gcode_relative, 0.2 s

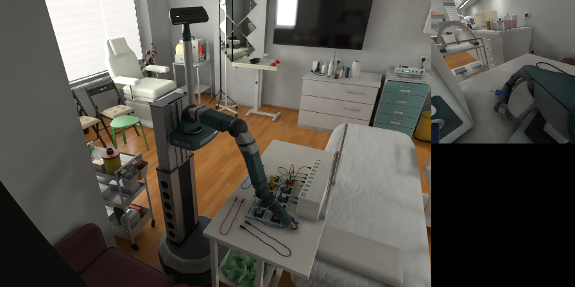R 750 -118 847, 58 40 -71, 56 -83 0, 0, tips 18 35 105, 18 58 107, 7 43 67. Base. Camera 936 -1193 1915, -45 74 -49, 86 50 -3

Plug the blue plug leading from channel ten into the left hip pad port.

G91 G1 X-0.2 Y0.0 Z11.8 A0.0 B0.0 C0.0 S0.0
M100 (index) 0.4 -1.1 -0.3
M100 (middle) 0.0 0.5 -1.8
